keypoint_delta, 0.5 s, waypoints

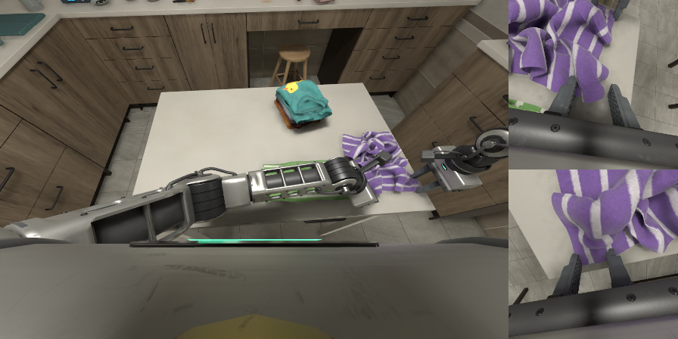R 500 478 206, 0 100 0, -6 0 100, 34. L 336 472 181, 74 67 8, 15 -5 -99, 45. Base. Head 0 62. Camera 1332, 0 88 47, 100 0 0

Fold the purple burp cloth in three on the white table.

R500501501500500508500500493 L500500500498501512502500488 B500500500
